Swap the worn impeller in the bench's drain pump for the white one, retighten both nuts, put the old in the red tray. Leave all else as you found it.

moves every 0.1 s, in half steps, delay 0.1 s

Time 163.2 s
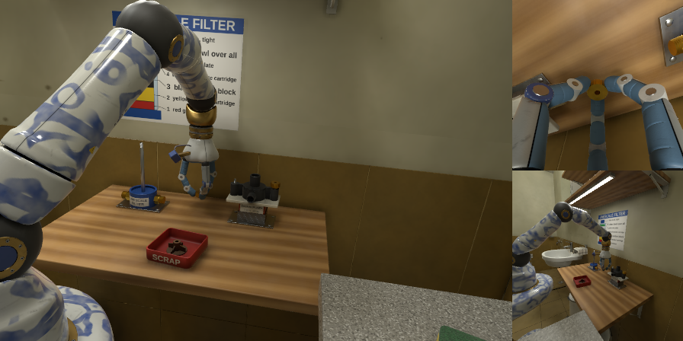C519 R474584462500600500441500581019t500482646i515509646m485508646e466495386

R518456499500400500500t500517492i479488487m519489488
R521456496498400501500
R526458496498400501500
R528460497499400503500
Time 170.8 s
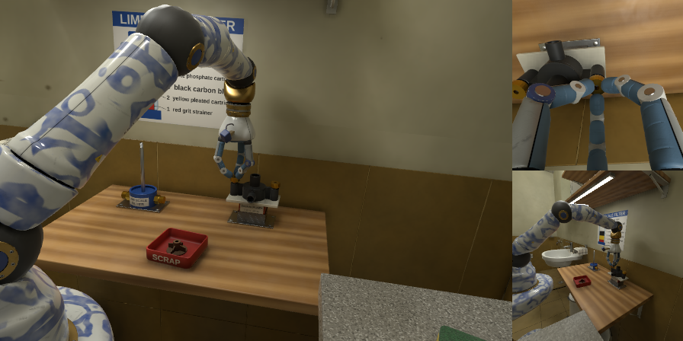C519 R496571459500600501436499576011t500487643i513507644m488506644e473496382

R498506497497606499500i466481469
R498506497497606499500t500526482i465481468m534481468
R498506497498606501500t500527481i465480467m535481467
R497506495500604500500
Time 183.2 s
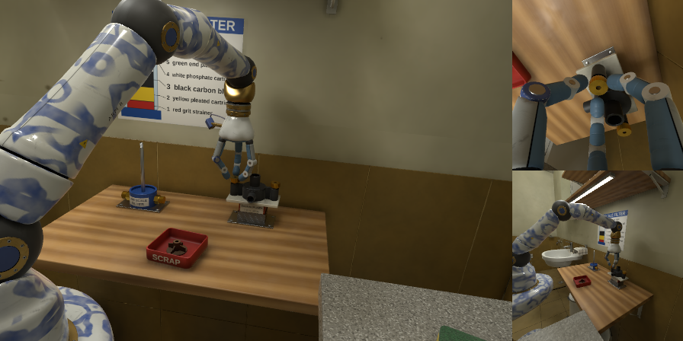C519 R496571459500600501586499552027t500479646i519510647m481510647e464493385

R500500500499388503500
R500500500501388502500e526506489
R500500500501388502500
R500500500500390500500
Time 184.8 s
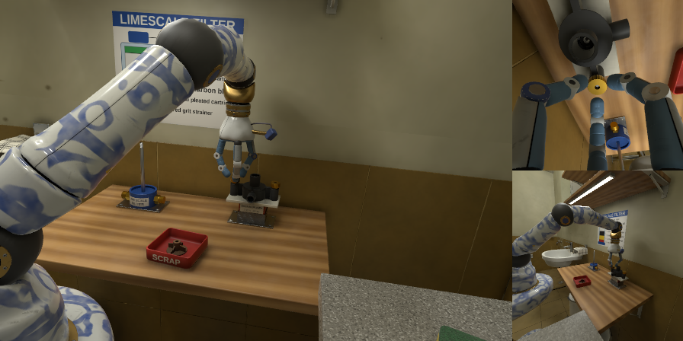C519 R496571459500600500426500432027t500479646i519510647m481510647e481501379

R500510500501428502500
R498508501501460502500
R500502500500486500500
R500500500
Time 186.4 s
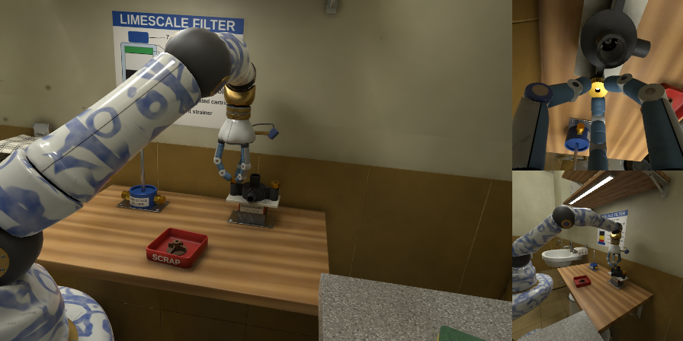C519 R496572459500600500444500417017t500483645i515508646m487508646e483502379

R499498498499602498500t500524486i468482475m530481475
R500498500500604500500t500528483i465481471m534480471e486490504
R500498500500604500500t500531479i463479466m537479466
R499498498500604500500t500532478i461478464m538478464
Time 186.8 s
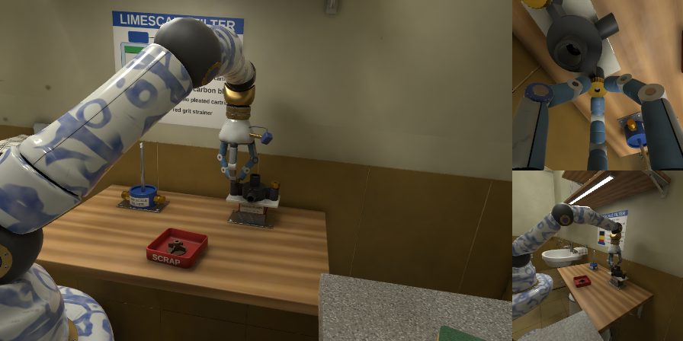C519 R496572459500600500402500480017t500483645i515508646m486508646e479500380

R499498498499604498500
R499496498499604498500
R499496498499604498500
R499498498501604497500
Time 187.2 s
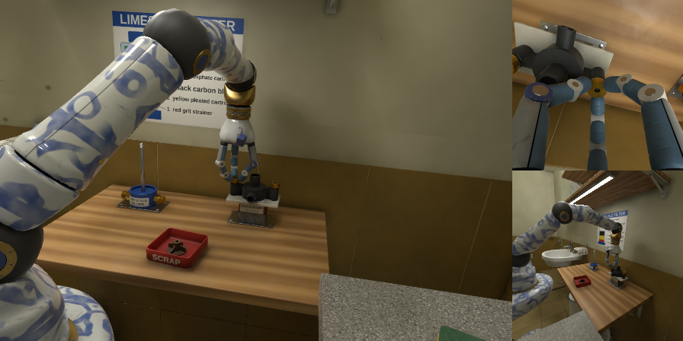C519 R496572459500600500416500555017t500483645i514508646m486508646e474497382

R499498498502604499500e485492502
R499496498500604500500
R499496498500604500500
R497498499499604498500
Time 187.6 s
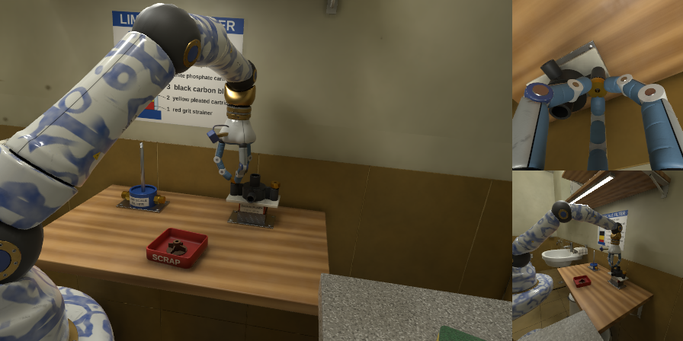C519 R497572459500600500479500598017t500483645i514509646m486508646e471496383

R497498499500604500500
R499498498500604500500
R497498499500604500500
R497498499499604498500t500529480m538477463
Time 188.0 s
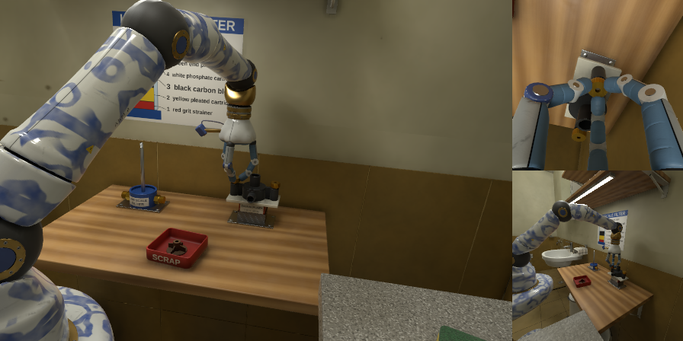C519 R497571459500600501554499584011t500487643i512507645m488507645e466494385

R498506497499604498500e487496506
R498506497500606500500
R498506497500604500500
R496506498498604501500
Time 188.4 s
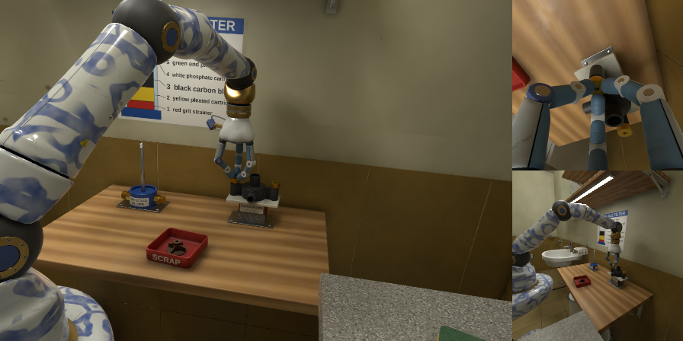C519 R497571459501600501598499521011t500487643i512507645m488507645e463493386

R496506498498604501500
R496506498500604500500
R496506498500602500500
R497506499498604501500
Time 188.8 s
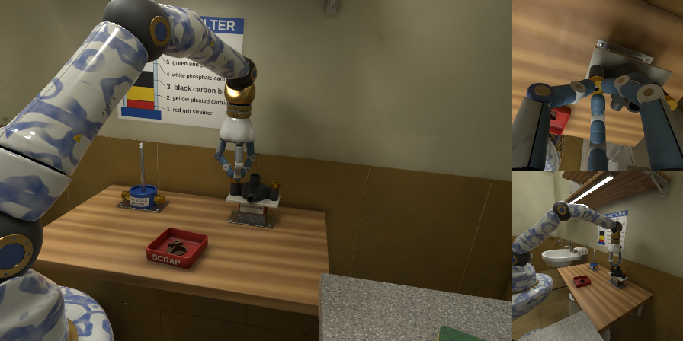C519 R497571459500600501585500447011t500487643i512507645m488507645e459493388

R496506500498604501500
R496506500499604498500e488502507
R496506500499604498500
R496506500500600500500
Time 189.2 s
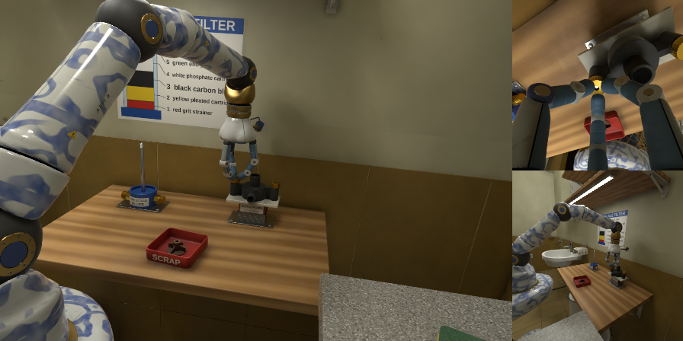C519 R497571459500600500522500402011t500487643i512507645m488507645e456493390

R497506502500586500500
R498506501500566500500
R498506501500538500500
hold
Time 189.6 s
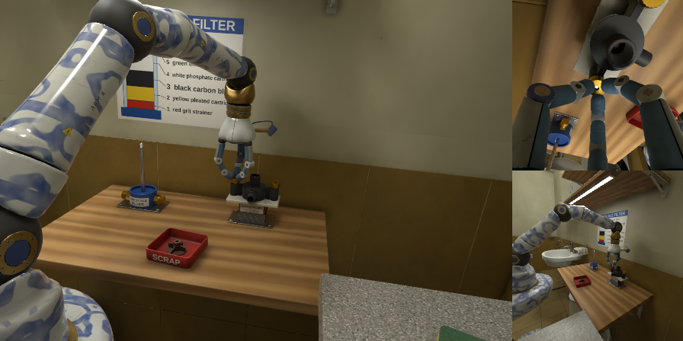C519 R497572458500600501475501403011t500487643i512507645m488507645e453493391

hold
hold
R498502501t500524484i468481470m534480469
R498500501498494501500t500512493i481489486m520488485
R498498501500480500500t500497502i499500499m501499499
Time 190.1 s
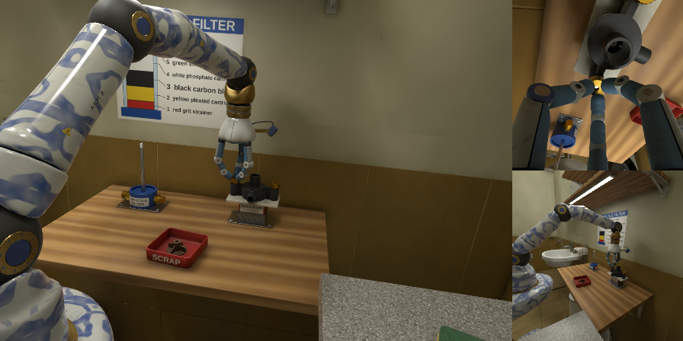C519 R497571459500600500473500404011t500487643i512507645m488507645e453494391

R498496501500460500500t500491504i507504502m493503502
R498496501500428500500t500490504i508505502m492504502
R498498501500402500500t500490503i508505502
R500500500501394502500t500497501i504502501m497502501
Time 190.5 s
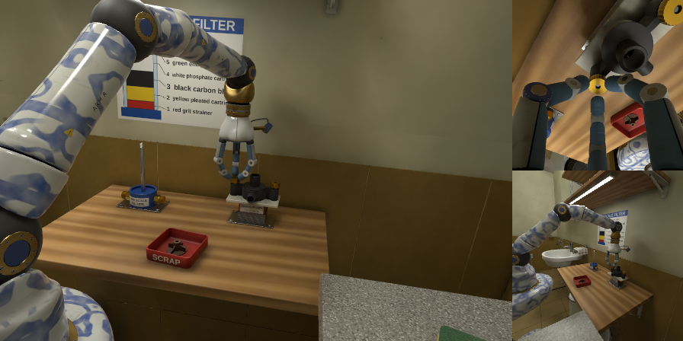C519 R496571459500600500522500402026t500478647i518511646m482510647e455493390

R502500499499392503500i501500500
R502502499498390501500t500502500
R500500500500390500500
R500498500501390502500e523500488
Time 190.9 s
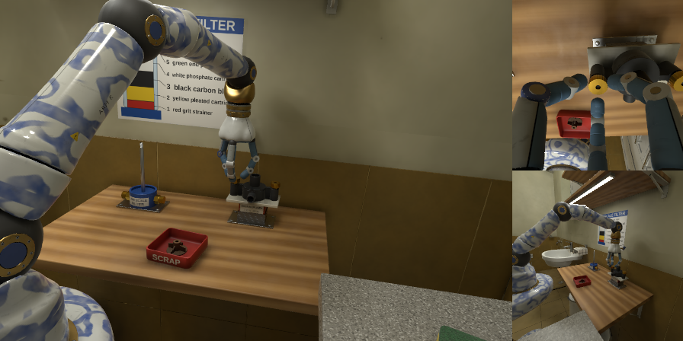C519 R496571459500600500586500449027t500478647i519511646m481511647e458493388

R500500500501390502500
R500500500501392502500
R500500500498392501500
R502500499498390501500
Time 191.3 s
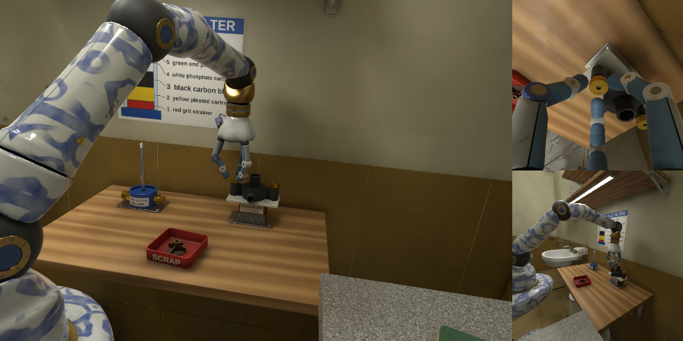C519 R496571459500600501598500518027t500479647i519511646m481511647e462493386

R500500500501390502500
R499500498501390502500
R500500500498390501500e524506490
R501502502498392501500m500501500
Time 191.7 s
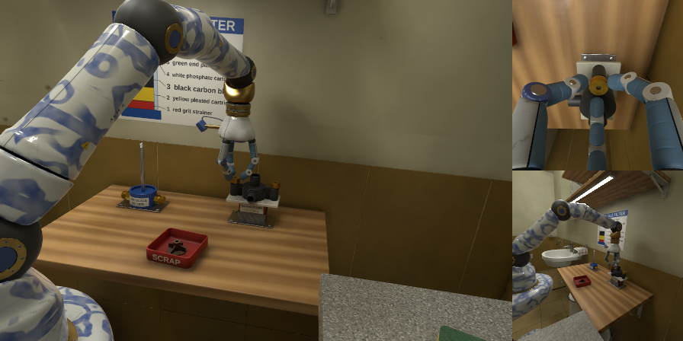C519 R496571458500600501553499585027t500479647i519511646m482510647e465493385

R501502502499392503500
R500500500501392502500
R500500500500390500500
R499500498500390500500
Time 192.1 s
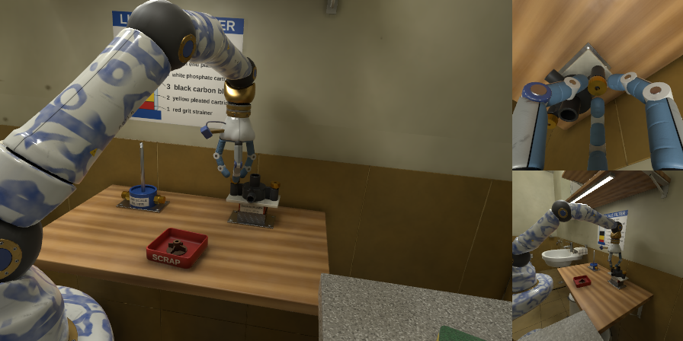C519 R496571459500600500465500594027t500479647i519511646m482511647e471495383

R500500500499394503500
R500504500499408503500
R500508500500430500500e519510493
R500508500500462500500
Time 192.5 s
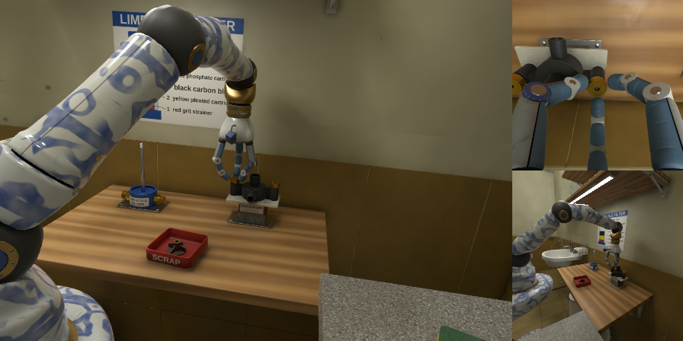C519 R496572459500600500414500551027t500479647i519511646m482511647e475497381

R500502500500486500500
hold
hold
R500500500500502500500t500504500i498499501m503498500
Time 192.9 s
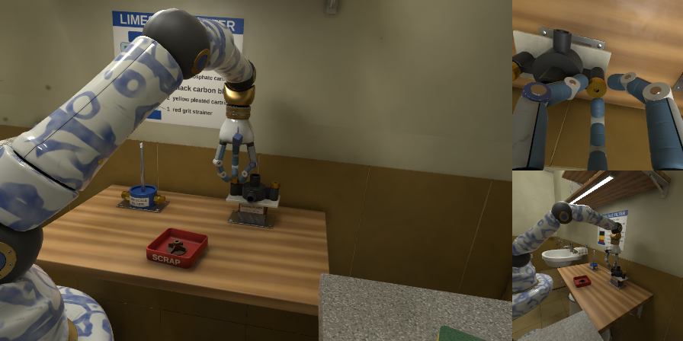C519 R496572459500600500411500545027t500479647i519511646m482511647e475498381

R499500498500504500500t500506500i496498501m505497500
R499500498500504500500t500504500i496498500
R500500500500504500500t500500499i494497499m501500499
Rt500515493i484491491m517490490
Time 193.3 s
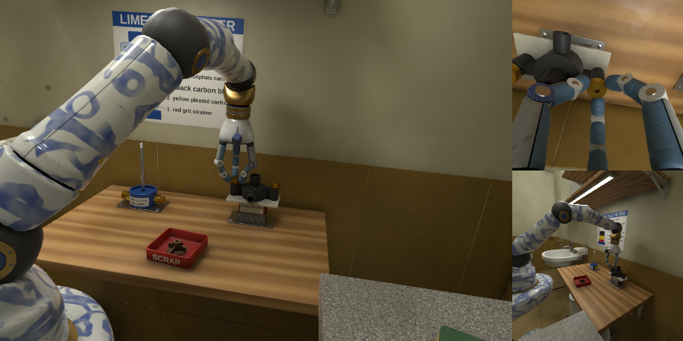C519 R496572459500600500412500547022t500481648i516509647m483510648e475497381

R500500500500504500500t500526485i472484479m530482478
R500500500500512500500i473485480
R500498500500526500500t500523488i476486483m526483482
R500498500500554500500t500523488m525482482
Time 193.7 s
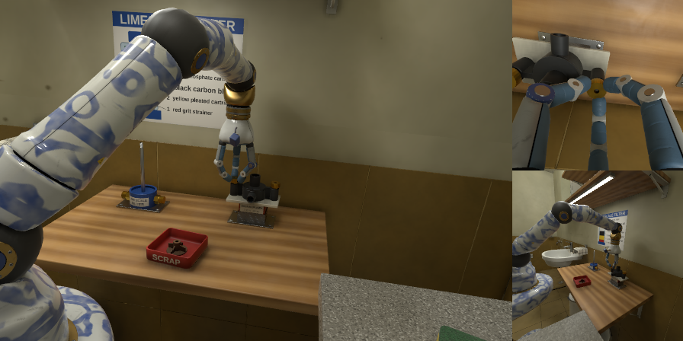C519 R496572459500600500417500556018t500483647i514508646m486511646e475497381

R500498500501580497500i476486483m525481481
R499498498501586497500t500524486i474485481m526480479
R499498498500582500500t500527484i471483478m529478476
R499498498500580500500t500529482i469482475m531476473
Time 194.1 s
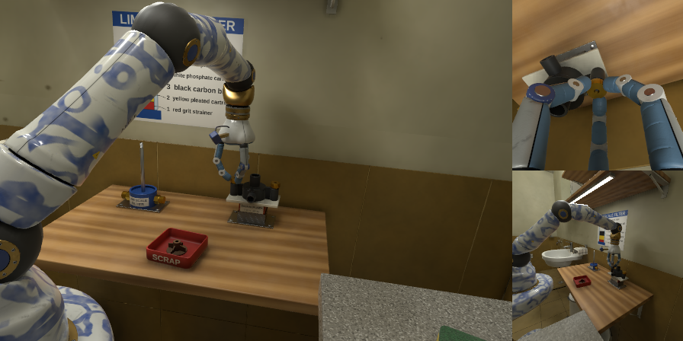C519 R496573459501600500457500590018t500483646i514508646m486511646e472496382

R499498498500578500500t500530481i467481473m533475471
R499498498500576500500m532474471
R501498497500576500500i467482473
R499498498500578500500m530473471
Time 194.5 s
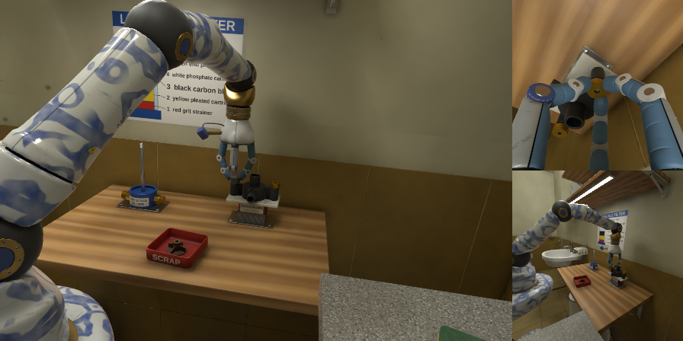C519 R496573459500600500513500599017t500483646i514507646m488512646e469495384

R499498498499578498500i466484473m529472472
R499498498499576498500e491498501
R497498499502576499500i463488473m526470473
R501498497502578499500i465491475m525467471
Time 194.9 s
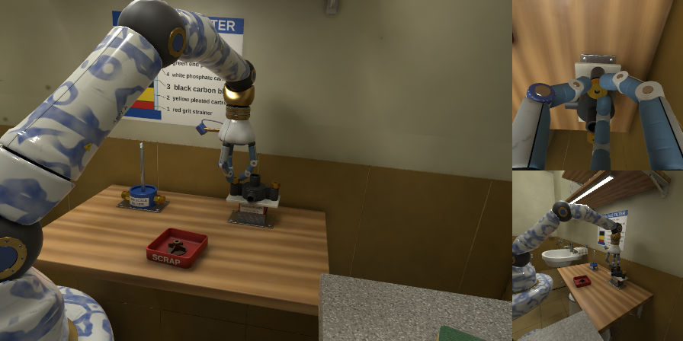C519 R496573459500600500565500576017t500484646i515501645m491516646e466494385

R501498495500578500500t500528483i467496479m522464472
R502500496500578500500t501527484i469499481m519463474
R504504495500578500500t500520488i471493479m523473477
R502504496500578500500t500518489i472494481m520473479
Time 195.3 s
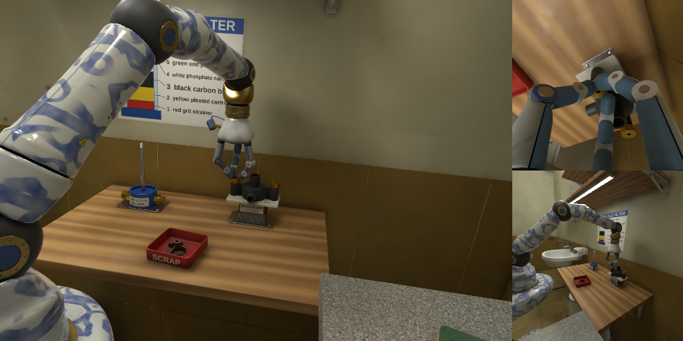C519 R496572459500600500596500528012t500490643i514497643m496518644e463493386

R502504496500574500500t500517490i473496482m516474481
R503504498499556498500t500514492i474498485m511475485
R504504500499536498500t500513493i477501488m506476489
R504504500499528498500t500511494i479503490m502477492
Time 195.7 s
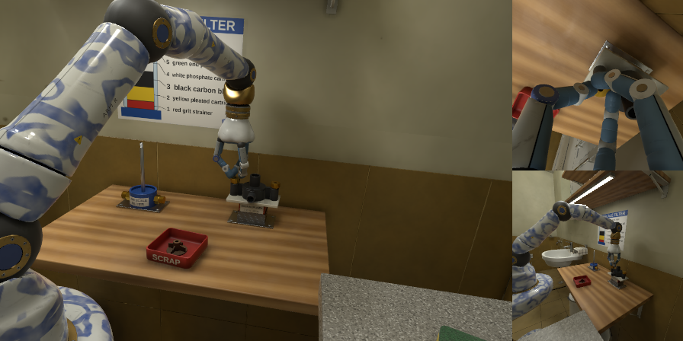C519 R496572459499600500598501480012t500491642i513492642m506518640e460493388

R504504500501526497500t500509495i482504491m500478493
R504504500501526497500t500508496i483505493m498479495
R506502499500526496500t500507497i485506494m497480496
R508504498498526497500t500505498m497493500
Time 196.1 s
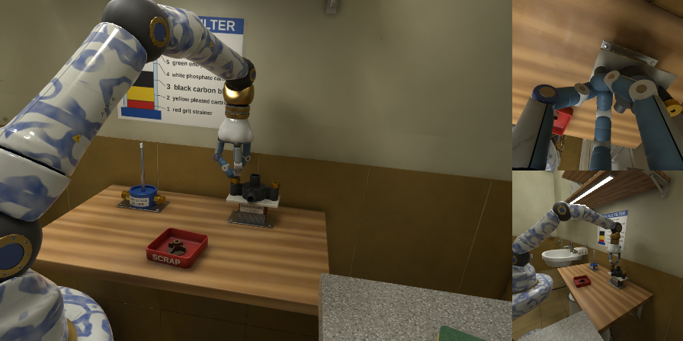C519 R495572459499600500592501461001t500493641i511493641m505504637e459493388

R508504498499526498500m497495500
R508504498499526498500t500493504i498512504m487501508
R510504497499526498500t500498502i491509500m493497505
R510504497499526498500t500504499i485505496m499494500
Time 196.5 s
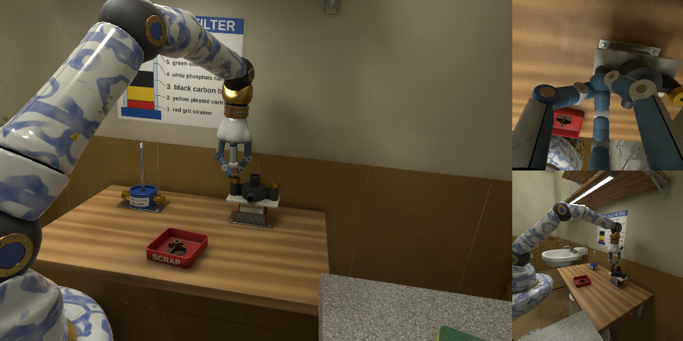C519 R495572459499600500583501444002t500491643i512493642m500504641e458493389

R510506497499528498500t500505499i486506497m501495499
R510506497499546498500t500502500i490509499m498498501
R509506495499566498500t500500501i493510501m495499503e497500502
R509506495499576498500t500499501i495512501m493500503
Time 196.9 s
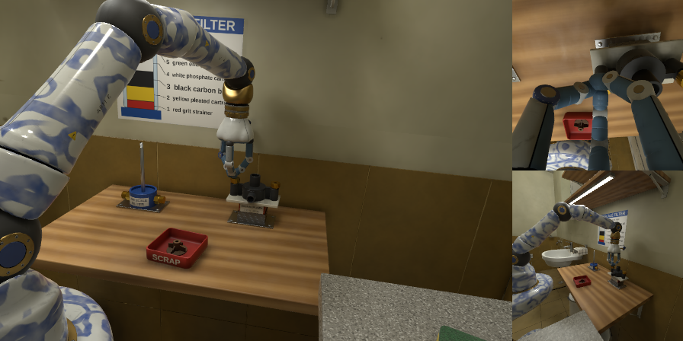C519 R495572459499600501559501420001t500492643i511492642m500504641e457493389

R510506494499578498500t500498502i496512502m492500504
R509506495499578498500t500498501i497514502m492501503
R508508493497578499500t500498501i498514503m493501503
R504510495497578499500i499511503m494502503
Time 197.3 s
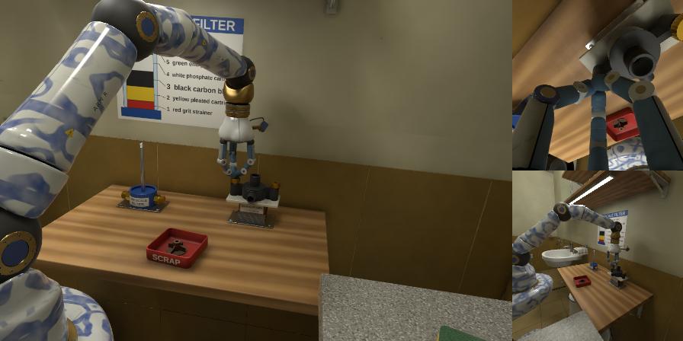C519 R496571459500600501506501400002t500489645i510499643m494504643e454493390

R503512498497572499500t500498501i499506502m498501502
R505512497497544499500t500500501i498503501m500499501
R504512495497516499500t500501500
hold
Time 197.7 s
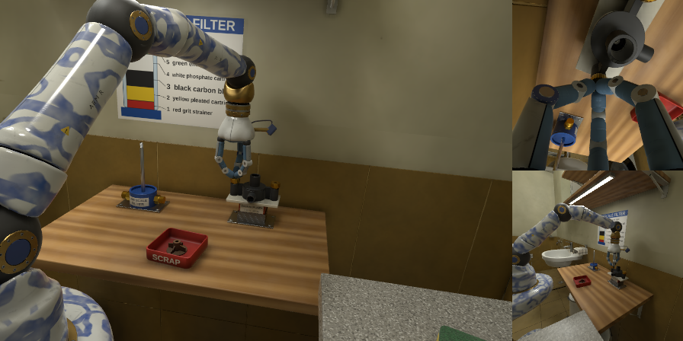C519 R496571459500600501472501404002t500488645i508502644m494505644e452493391

Rt500500501i500503501m499499501
R503512498
R503510498t500498501i503504502m496501502
R503508498497496499500t500493501i507507502m491504502
R503506498497480499500t500490501i510508502m488506502
R502504499498460501500t500490501i511508502m487507502
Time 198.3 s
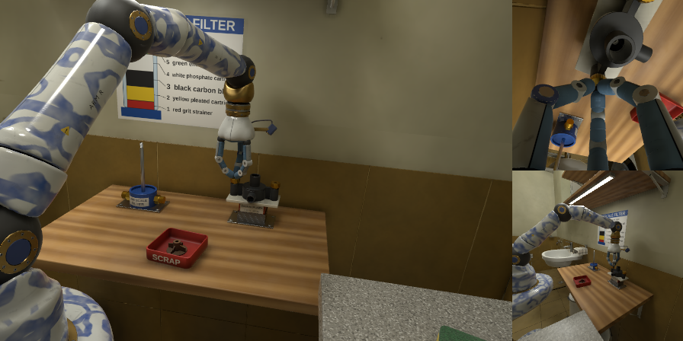C519 R496571459500600500477501403010t500484646i510506644m491505644e453493392

R501502497498430501500i511507503m488507503
R501502497498402501500t500498500i510506503m490506503
R500502500501390502500i504502502m498501501
R500502500501390502500i501498500e524498485
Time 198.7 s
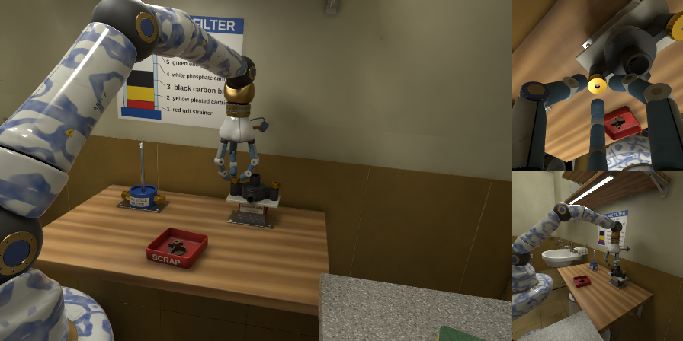C519 R496571459500600500540500408030t500478646i518513646m479512647e455493390

R503502501498390501500t500501500i502497501m502499500
R503502501498390501500
R500500500501390502500i500499500m501499500
R499500498501390502500i499500500
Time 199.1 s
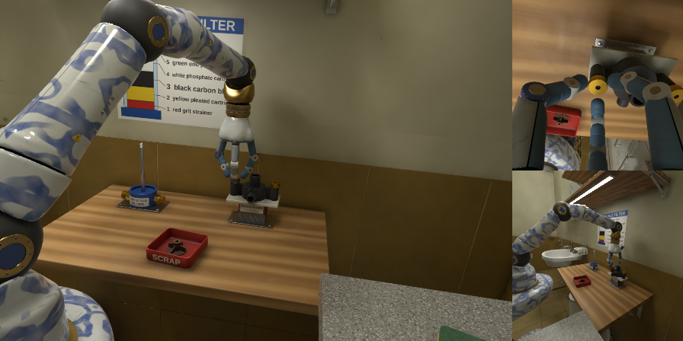C519 R496571459501600500595500467028t500479646i520511647m481511647e460493388

R500500500499392503500
R500500500499390503500
R500500500498390501500
R500498500500390500500e523502491
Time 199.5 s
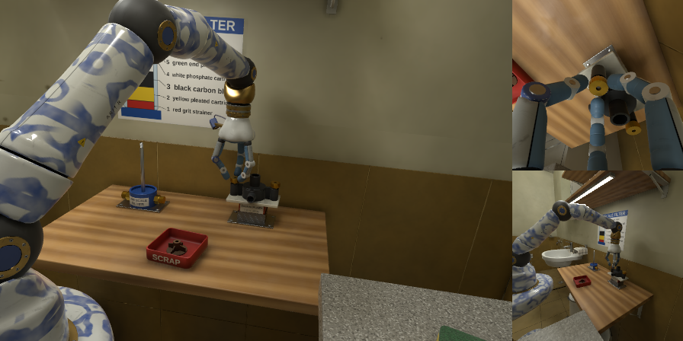C519 R496571459500600500588500547027t500479646i519511647m481511647e463493386

R500500500501392502500
R502502499499392503500
R500504500498390501500m500502500
R500502500498390501500
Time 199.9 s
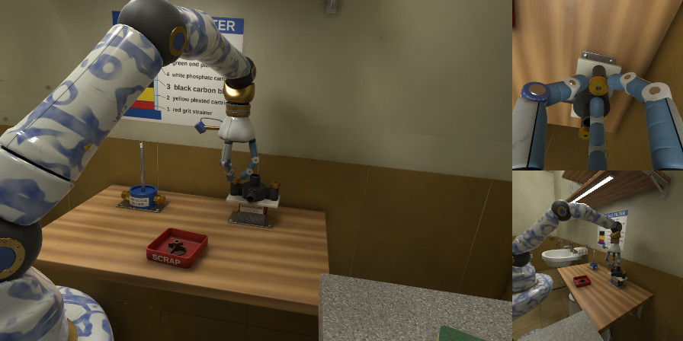C519 R496571459500600500526500597026t500479646i519511647m482510647e468494384

R500498500499390503500
R500500500501390502500
R500500500500392500500e524508490
R500500500500394500500
